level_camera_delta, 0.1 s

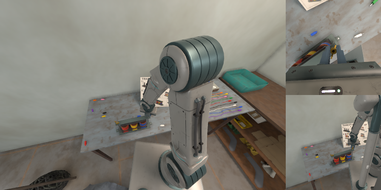R 45 644 369, 6 98 19, 96 0 -29, 16. Base. Head 6 49. Camera 811, 0 75 66, 100 0 0

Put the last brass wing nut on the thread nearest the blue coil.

R500502500500500500494 E501500
